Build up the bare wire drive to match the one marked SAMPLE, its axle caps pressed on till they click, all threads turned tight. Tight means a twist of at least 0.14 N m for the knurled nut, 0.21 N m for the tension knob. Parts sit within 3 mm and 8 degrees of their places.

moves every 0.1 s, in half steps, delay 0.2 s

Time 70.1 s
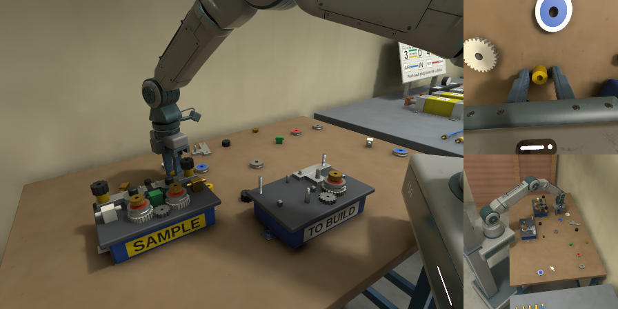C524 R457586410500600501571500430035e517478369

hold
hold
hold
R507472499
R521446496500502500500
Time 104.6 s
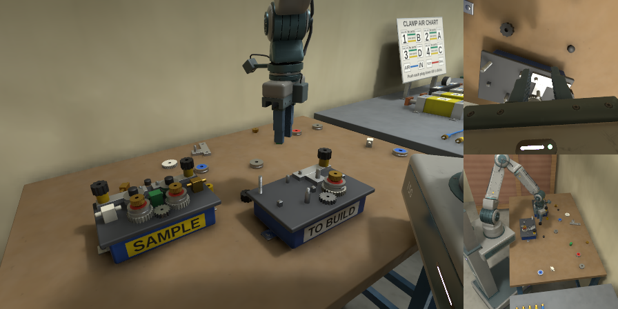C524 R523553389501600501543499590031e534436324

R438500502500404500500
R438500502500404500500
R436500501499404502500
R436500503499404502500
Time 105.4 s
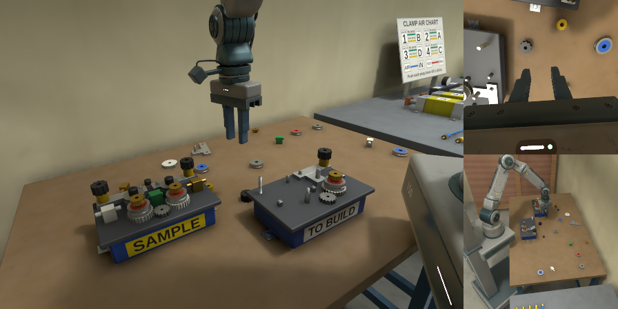C524 R497553391500600501421500561031e533438333

R438500502499404502500
R436500501499404502500e486516522
R436500501500404500500
R436500501500404500500
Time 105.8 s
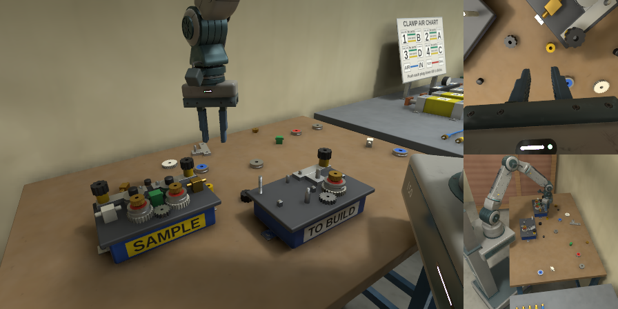C524 R485553391500600500400500497031e531441338

R438500502500404500500
R439500505499404502500
R438500504499404502500
R438500502500404500500
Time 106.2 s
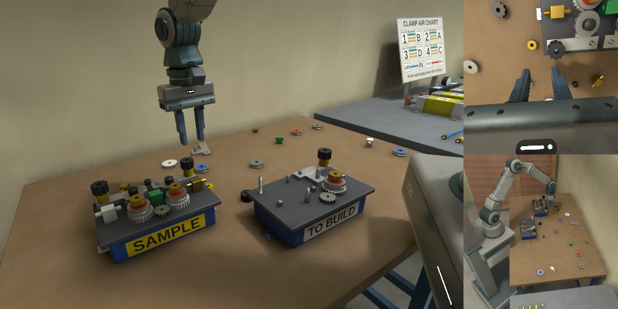C524 R472553392500600501424500435031e527445344

R436504501500404500500
R436512501499404502500
R438522504499404502500
R438532504502404501500
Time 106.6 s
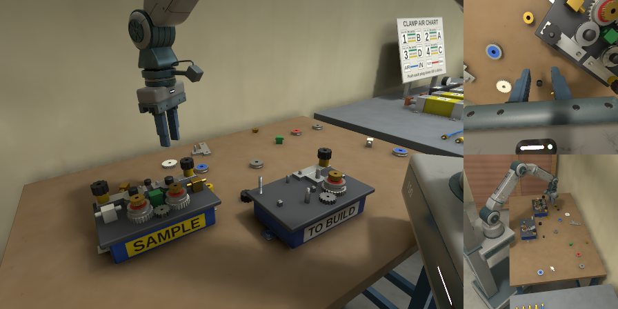C524 R459554393500600500482500402031e524452351

R436538501502404501500
R437544500500404500500
R438546502499404502500
R438546502499404502500
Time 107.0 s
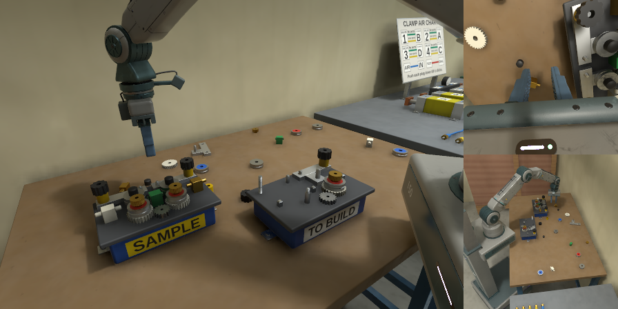C524 R446561393500600501548501412031e518465358

R438546502499406502500
R440548503500408500500
R446552503502418501500
R463548500502446501500
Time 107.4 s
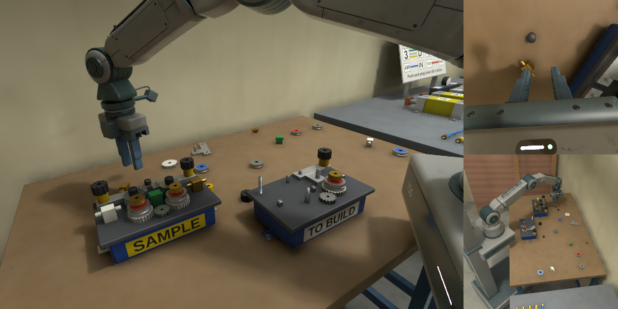C524 R434571394500600500592500461031e511485362

R483540499501476503500
R496524500499494502500
hold
R500500500500500500500
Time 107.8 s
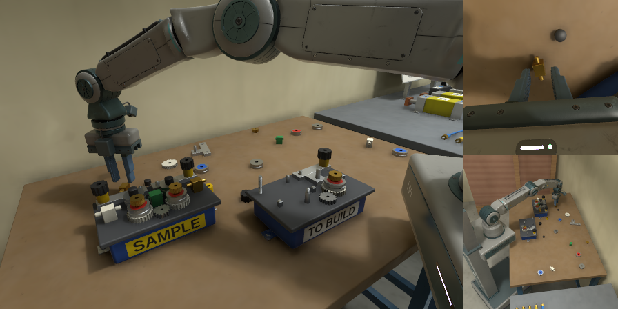C524 R429579394500600501599500485031e508497362

hold
hold
hold
R498504499500492500500
R496510498500486500500
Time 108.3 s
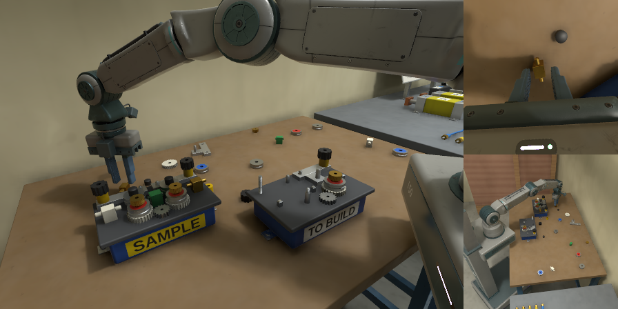C524 R429579394500600501599500485031e508497362

R496524498500488500500
R498534499500494500500
R498528499
R500516500
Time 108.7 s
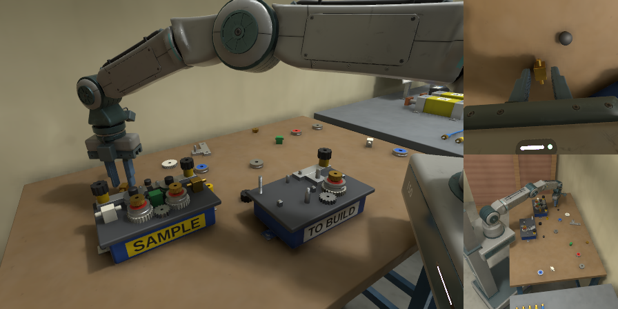C524 R428583394500600501600500492031e507501362

R500504500
hold
hold
R500500500500500500469
hold
